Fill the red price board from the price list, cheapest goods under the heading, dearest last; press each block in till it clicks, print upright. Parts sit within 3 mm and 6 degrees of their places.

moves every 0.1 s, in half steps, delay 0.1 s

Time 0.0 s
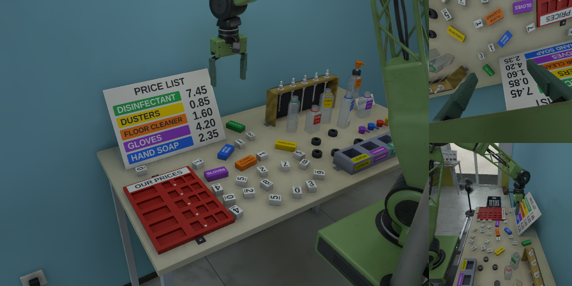C532 R507615530500600500413500451104e585496466

hold
R500496500
R500486500e500486500
R500474500e498472501
R500462500e500460500
R500452500e502458499
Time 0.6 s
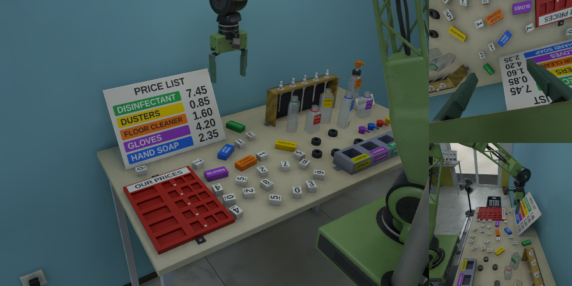C532 R507611531500600500413500451104e585493466

R500448500e503456496
R500454500e502458499
R500460500e500458500
R500460500e500458500
R500458500e500458500
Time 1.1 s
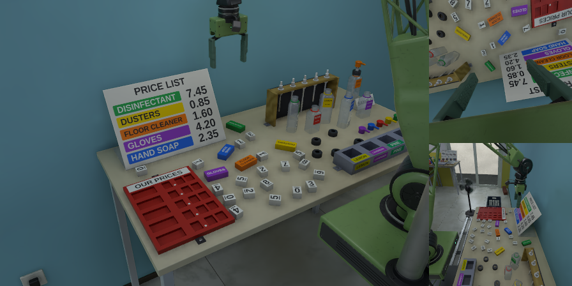C532 R507598530500600500413500451104e586482466

R500458500e500458500
R500458500e500458500
R500458500e500458500
R500458500e500458500
R500460500e498458501
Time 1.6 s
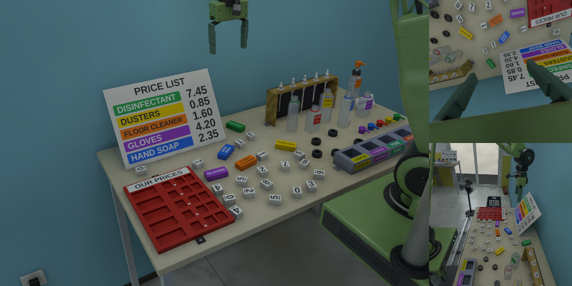C532 R507587531500600500413500451104e586471466

R500458500e500458500
R500462500e498458501
R500472500e495460503
R500486500e495476503
hold
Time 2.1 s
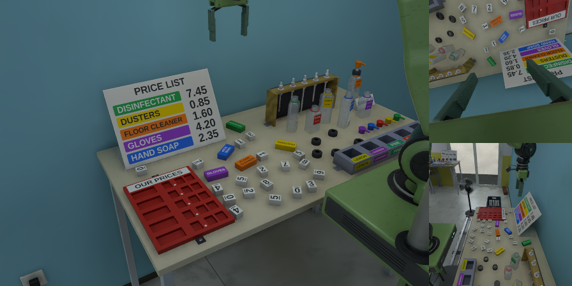C532 R507578531500600500413500451104e585460466

hold
hold
hold
hold
B500498503
B500493510
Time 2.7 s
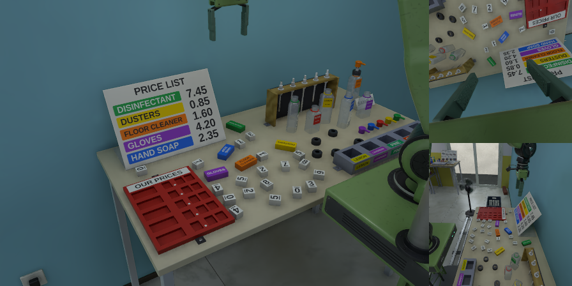C532 R507577530500600500413500451104e585459466

B500485520
B500477531
B499470541
B498464551
B496457559
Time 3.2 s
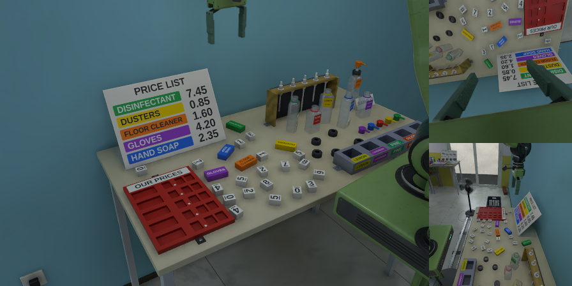C532 R505577521500600500418500442104e589459466

B494451565
B491446571
B487443576
B483441579
B479440581
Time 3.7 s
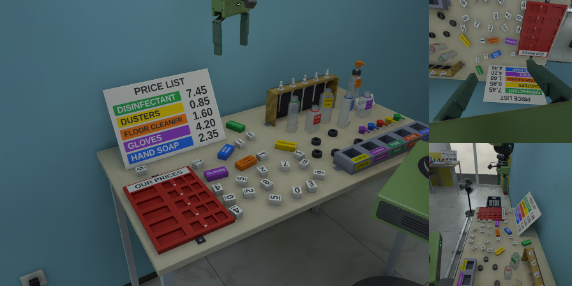C532 R509577496500600500436500423104e603459464

R500500500 B476441582
B473443581
B470447579
B468451575
B468457570
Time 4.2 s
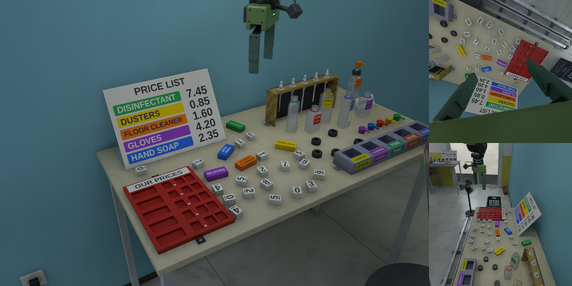C532 R527577462500600500461500408104e626459460

B469463564
B472469557
B475475549
B479481540
B484486530
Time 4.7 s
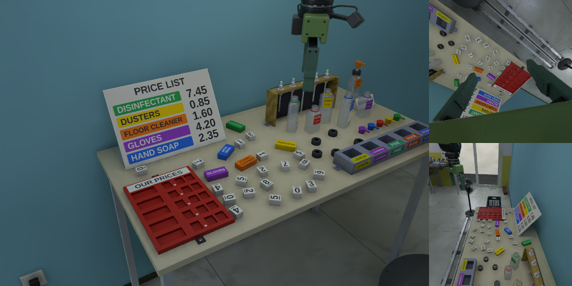C532 R550577436500600500482500402104e648459456

B489491519
B495496509
hold
hold
hold
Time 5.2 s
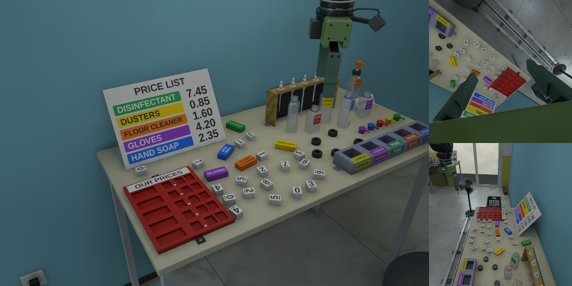C532 R555577430500600500487500401104e654459454

hold
hold
hold
R501510511500500500460
R502524526500500500460
R501542547500502500460
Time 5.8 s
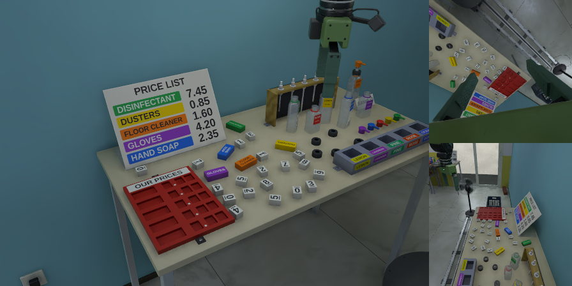C532 R555578431500600500487500401102e654459455

R502556562500502500460
R503568572500504500466
R503570577500506500500
R503572577500506500500
R503572577500506500500
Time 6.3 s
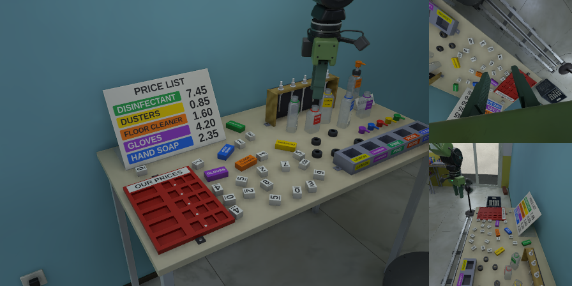C532 R556593447500600500484500401043e648461460

R503572577500506500500
R504570579503506501500
R503572577503506501500
R503570577500506500500
R503572577500506500500
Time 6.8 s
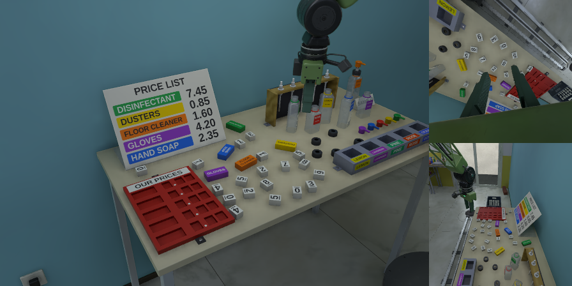C532 R557612468500600500479500402043e637465468

R503572577500506500500
R505572576502506499500
R502570580502506499500
R503570577501508502500
R505572576501508502500
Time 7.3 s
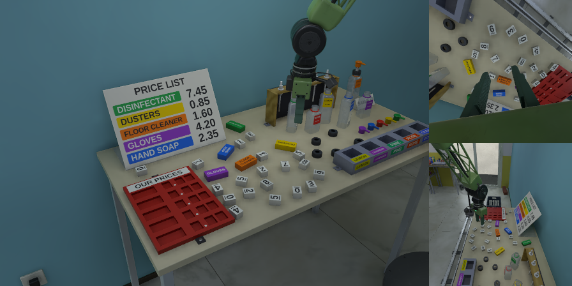C532 R558632488501600500473500404043e623473480

R503572577500506500500
R501572578500506500500
R504570579502506499500
R505570576502506499500
R502572575501506502500
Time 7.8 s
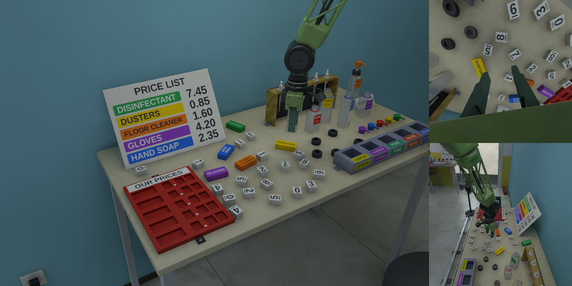C532 R559651509500600500467500406043e609484496

R501574573501506502500
R503570563
R503566550500502500500
R502552530
R501536515
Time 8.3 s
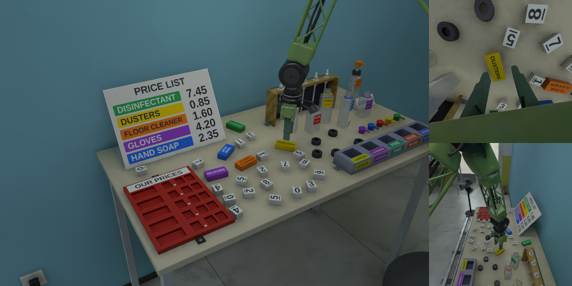C532 R560670526500600499463499407043e597498512

R500516504
hold
hold
hold
R500516500
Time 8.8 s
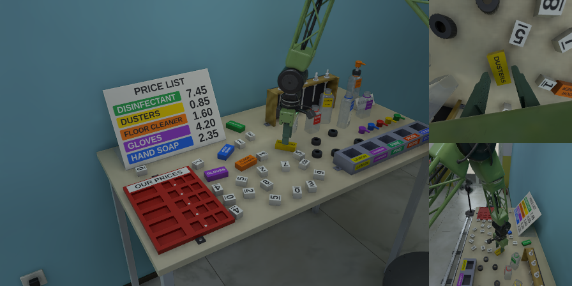C532 R560674528500600500463500407043e594502515

R498532501
R498534501
R500522500
R500510500
hold
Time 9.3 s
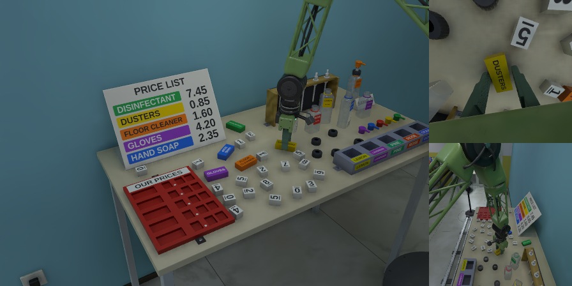C532 R560681528500600500463500407043e590506516

R500500500
hold
R500500500500500500460
R500500500500500500460
R500500500500500500460
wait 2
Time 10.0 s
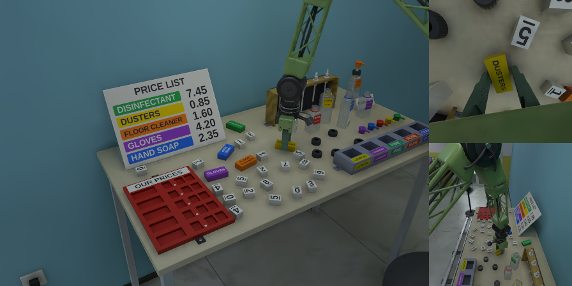C532 R560681529500600500463500407041e590507516

R500500500500500500464
hold
hold
hold
hold
R500484500
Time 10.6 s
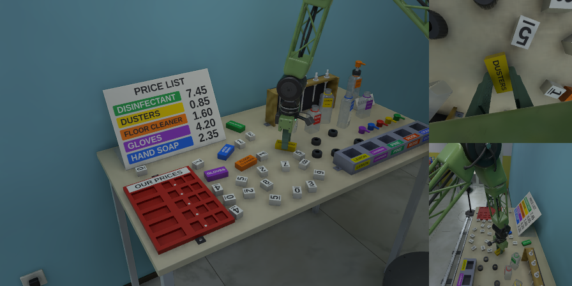C532 R560681529500600500463500407032e590507516

R496464497
R480448488500504500500
R459444476500510500500
R434458464502522499500
R416478453500534500500
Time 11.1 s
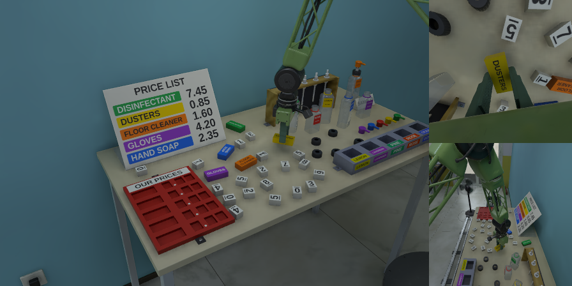C532 R556671526500600500460500408032e595500511

R404496448500548500500
R404500448500556500500
R406500447501558502500
R407500449501558502500
R407500449499558503500
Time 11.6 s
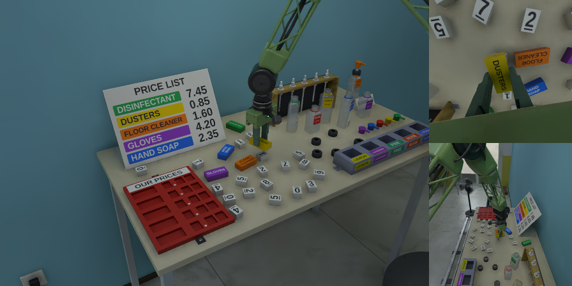C532 R532669513501600500425501434032e586505499

R404502448498558501500
R404502448500558500500
R406500447500558500500
R407500449501558502500
R407500449501558502500
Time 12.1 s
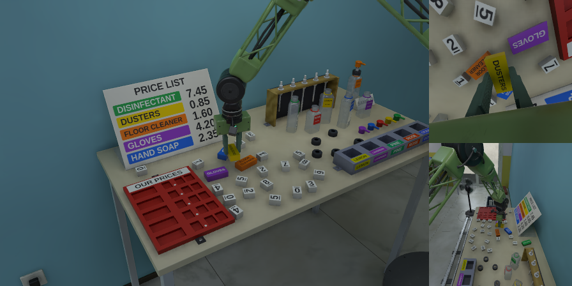C532 R506669499501600500402501481032e576514488

R406500447501558502500
R407500449499558503500
R407500449499558503500
R407502449500558500500
R406502447500558500500
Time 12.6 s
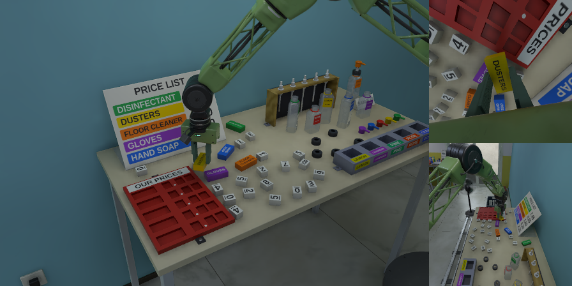C532 R481668486500600500406500534032e566527479

R404502448501558502500
R407500449501558502500
R406502447500556500500
R408504451498546501500
R413508452499534503500
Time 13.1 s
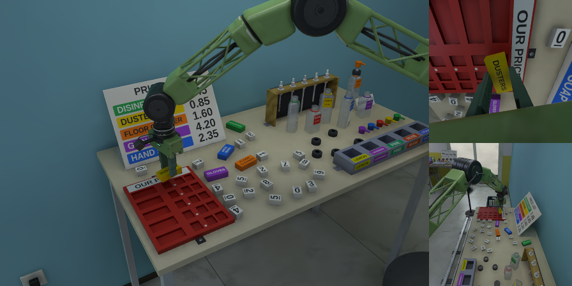C532 R456669472501600500436501577032e554546470

R431516461501520502500
R447526471501510502500
R470528486
R491526496
R500514500
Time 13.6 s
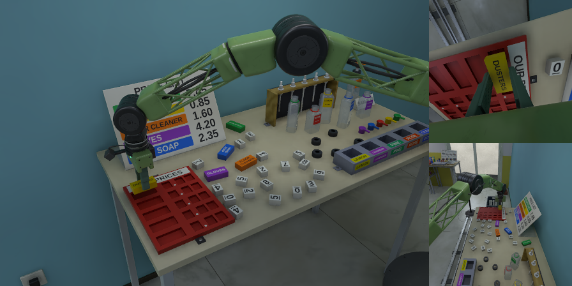C532 R440673463500600500451500587032e546566465

hold
hold
hold
R502506499
R501512497
R499518498
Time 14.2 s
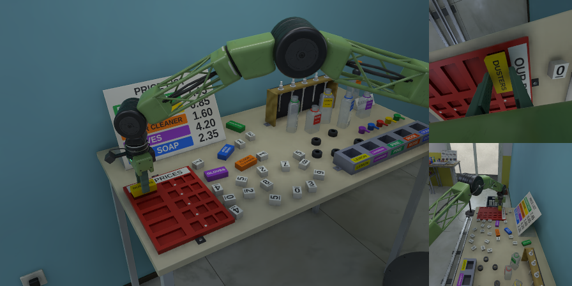C532 R440676463500600500451500587032e546567465

R500520500
R500528500
R500536500
R502542499
R502550499
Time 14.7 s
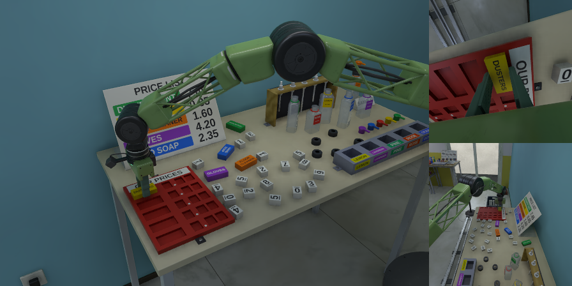C532 R440679463499600500451499587032e545569465

hold
R502544499
R502522499
R502502499
R501498497
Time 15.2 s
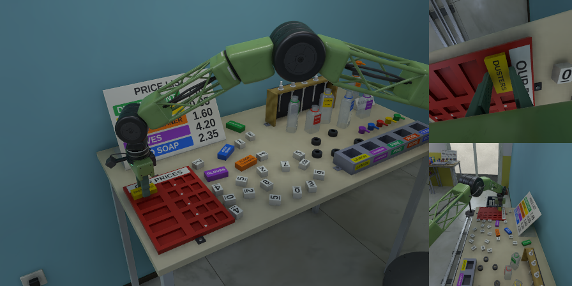C532 R440679463500600500451500587032e545569465

R501496497
hold
hold
R502496499499500498510
hold
hold
